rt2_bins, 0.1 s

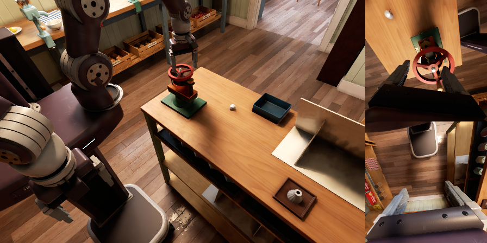R 285 -10 265, 0 0 -100, 0 100 0, 94. L 67 562 208, 0 1 -100, -53 -85 0, 80. Base. Camera 579 22 693, -48 46 -75, 75 66 -7

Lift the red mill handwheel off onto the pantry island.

0 128 128 128 128 128 128 0 128 129 124 128 128 128 37 128 128 128
